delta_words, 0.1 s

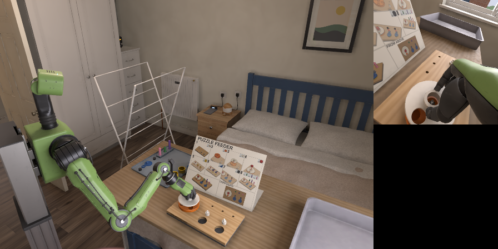R -7 910 1031, 15 95 27, 87 0 -48, 21, tips 15 22 124, 15 71 125, 6 45 63, -10 43 55. Base. Camera 995, -1 44 90, 100 2 0

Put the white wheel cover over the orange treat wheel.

R down 15 ccw 1 close 15t501514497i502487497m500500500r500500500 B500500500
